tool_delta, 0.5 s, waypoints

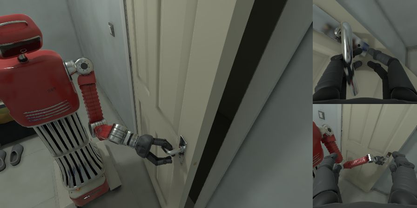R -441 335 284, 71 16 69, 70 -29 -65, 126, tips 18 -74 147, 18 74 147, -18 74 147, -18 -74 147. L 63 598 377, 93 29 -24, -38 74 -55, 12, tips 18 14 147, 18 -14 147, -18 -14 146, -18 14 146. Camera 1546, 1 64 77, 100 -1 0

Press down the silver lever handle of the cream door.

R500500500500500500500 L532554393486534511496t500500500i500504498m500500500r500500500
